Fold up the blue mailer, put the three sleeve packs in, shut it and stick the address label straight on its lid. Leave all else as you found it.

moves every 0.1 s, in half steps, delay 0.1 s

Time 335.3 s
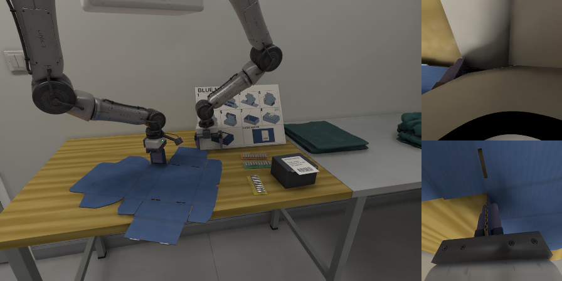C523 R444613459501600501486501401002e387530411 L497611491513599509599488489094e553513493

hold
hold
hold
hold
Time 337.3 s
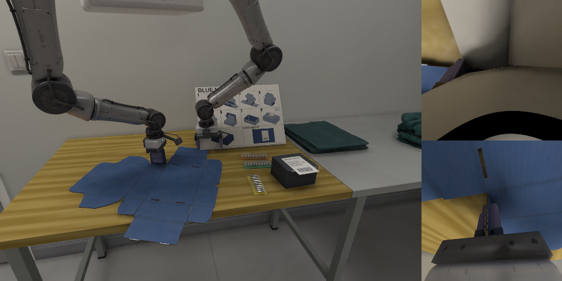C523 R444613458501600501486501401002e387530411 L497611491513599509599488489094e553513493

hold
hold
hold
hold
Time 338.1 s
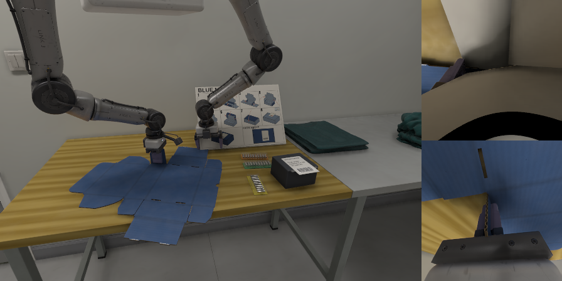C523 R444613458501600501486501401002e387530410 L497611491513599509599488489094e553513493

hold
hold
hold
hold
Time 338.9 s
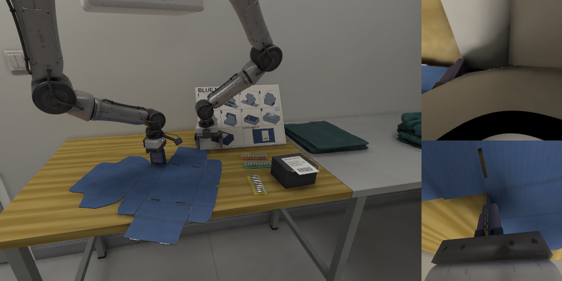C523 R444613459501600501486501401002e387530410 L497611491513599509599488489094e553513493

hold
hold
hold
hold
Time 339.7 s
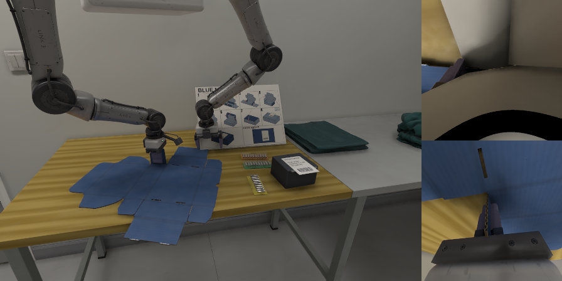C523 R444613458500600501486501401002e388530411 L497611491513599509599488489094e553513493

hold
hold
hold
hold
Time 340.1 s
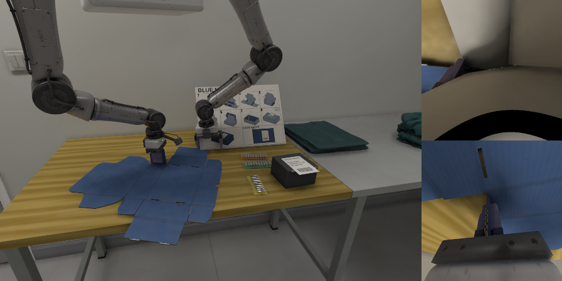C523 R444613458501600500486501401002e387530411 L497611491513599509599488489094e553513493

hold
hold
hold
hold
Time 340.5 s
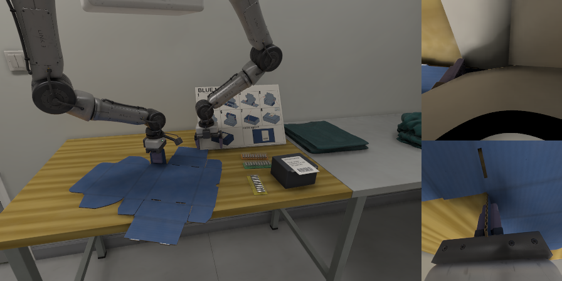C523 R444613458501600500486501401002e387530411 L497611491513599509599488489094e553513493

hold
hold
hold
hold
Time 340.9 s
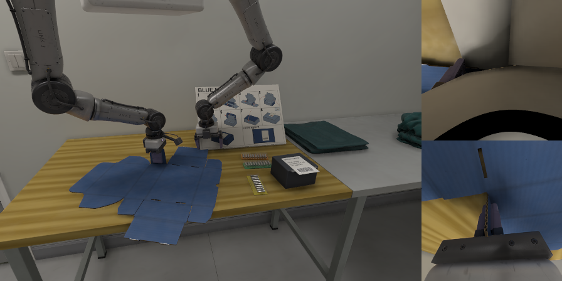C523 R444613458501600501486501401002e387530410 L497611491513599509599488489094e553513493

hold
hold
hold
hold
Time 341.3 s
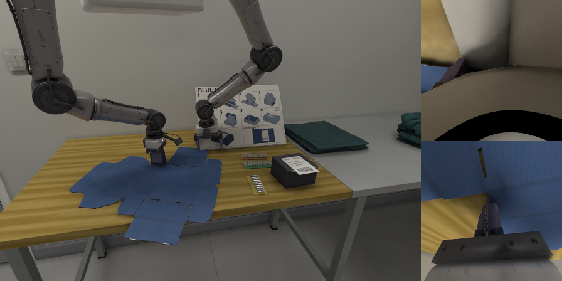C523 R444613458501600501486501401002e387530411 L497611491513599509599488489094e553513493

hold
hold
hold
hold
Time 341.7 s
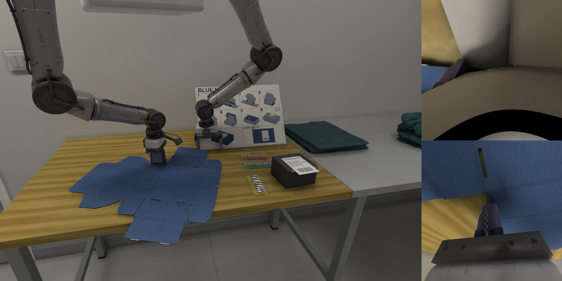C523 R444613458501600500486501401002e387530411 L497611491513599509599488489094e553513493

hold
hold
hold
hold
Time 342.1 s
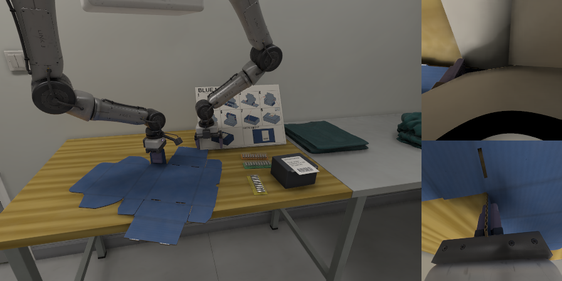C523 R444613458501600501486501401002e387530410 L497611491513599509599488489094e553513493

hold
hold
hold
hold
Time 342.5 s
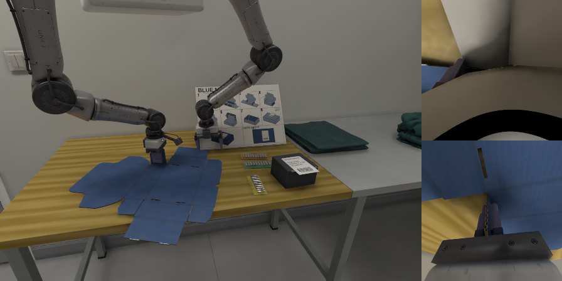C523 R444613458500600501486501401002e387530411 L497611491513599509599488489094e553513493

hold
hold
hold
hold
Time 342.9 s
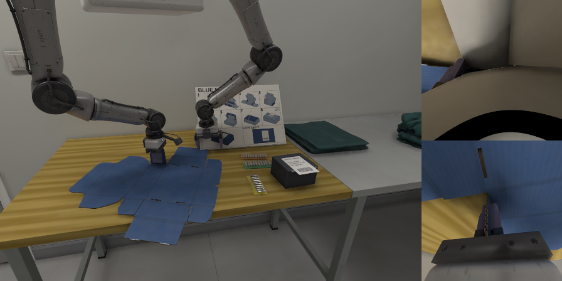C523 R444613458501600501486501401002e387530410 L497611491513599509599488489094e553513493

hold
L539512520
hold
hold
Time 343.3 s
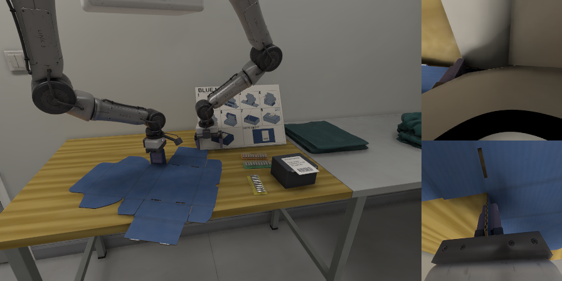C523 R443613458501600500486501401002e387530411 L497611491513599509599488489094e553513493

hold
R450520467487502517500
L541512519
hold
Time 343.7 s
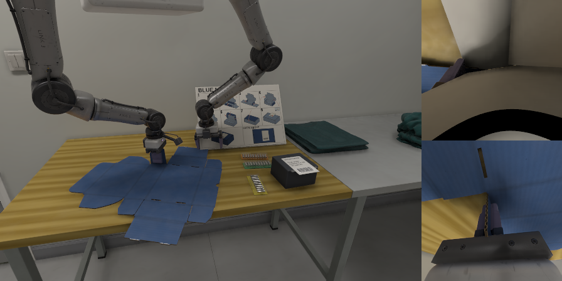C523 R443613458501600501486501401002e387530410 L497611491513599509599488489094e553513493

hold
hold
L541514519501494504500
hold
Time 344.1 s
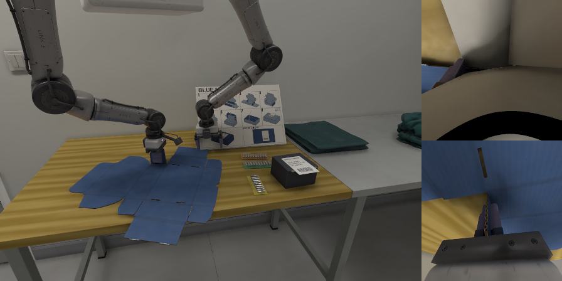C523 R443613458501600500486500401002e387530411 L497611491513599509599488489094e553513493

hold
hold
hold
hold
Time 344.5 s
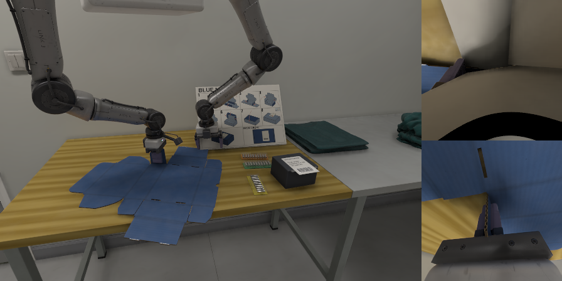C523 R444613458501600500486500401002e387530411 L497611491513599509599488489094e553513493

hold
hold
hold
hold
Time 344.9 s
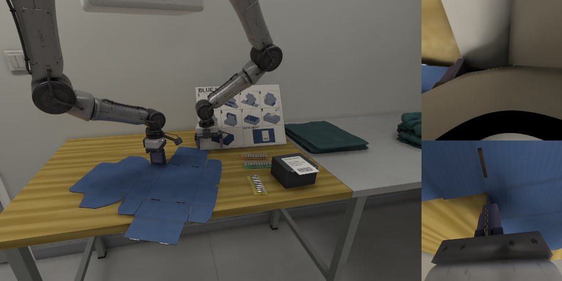C523 R444613459501600501486501401002e387530411 L497611491513599509599488489094e553513493

hold
hold
L541512519
hold
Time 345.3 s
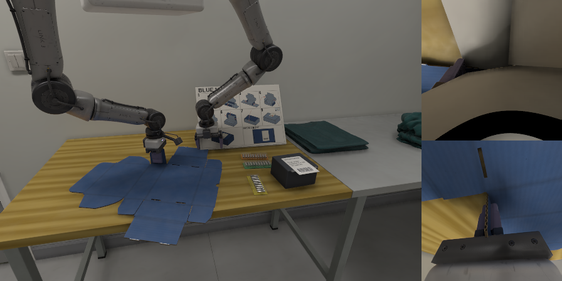C523 R444613458501600500486500401002e387530411 L497611491513599509599488489094e553513493

L540514517
L541514519501494504500
hold
hold
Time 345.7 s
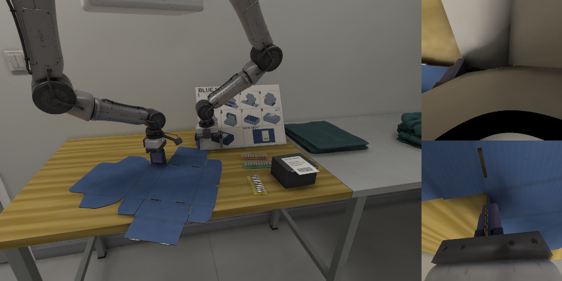C523 R444613458501600500486500401002e387530411 L497611491513599509599488490094e553513493

hold
L540512517
hold
hold
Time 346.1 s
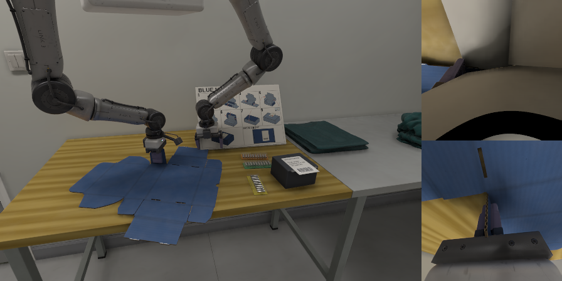C523 R444613458501600500486500401002e387530411 L497611491513599509599488490094e553513493

hold
hold
hold
hold
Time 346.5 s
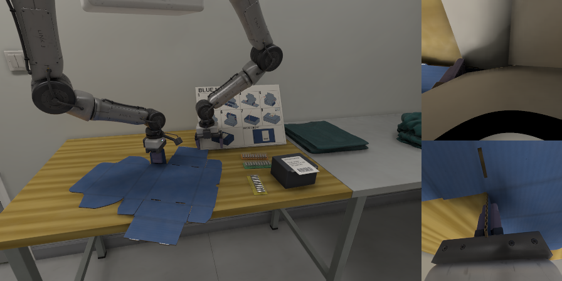C523 R444613458501600500486500401002e387530411 L497611491513599509599488490094e553513493

hold
R450520467487502517500 L541514519501494504500
hold
hold
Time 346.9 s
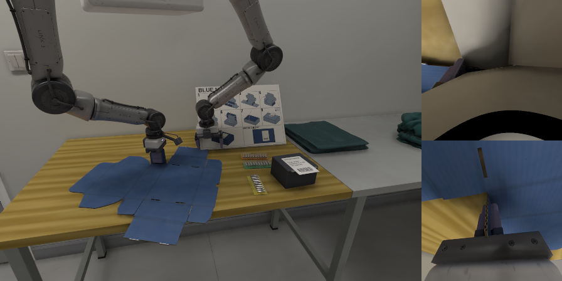C523 R444613458501600500486500401002e387530411 L497611491512599509599489490094e553513493

hold
L540512517
hold
hold
